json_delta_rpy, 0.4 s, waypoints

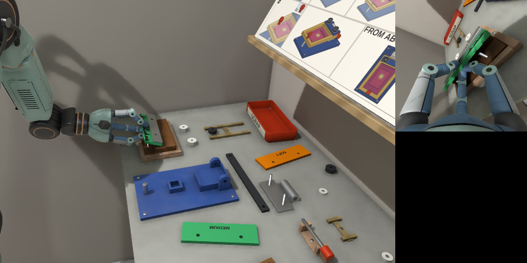R 423 171 53, 93 -27 -25, -24 7 -97, 4, tips 0 -12 145, 6 7 143, -7 7 143. Base. Camera 145 -558 523, 45 72 -53, 85 -53 0

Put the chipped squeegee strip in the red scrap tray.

{"arm": {"position": {"x": 7.0, "y": -2.0, "z": 5.2}, "rotation": {"roll": 4.4, "pitch": 15.3, "yaw": 0.4}, "grip": 0.00, "thumb": {"thumb_x": 0.0, "thumb_y": 15.0, "thumb_z": -8.0}, "index": {"index_x": -11.0, "index_y": -13.4, "index_z": -9.5}, "middle": {"middle_x": 10.5, "middle_y": -11.4, "middle_z": -9.0}}, "base": {"forward": 0.4, "left": 0.2, "turn_left": 0.0}}
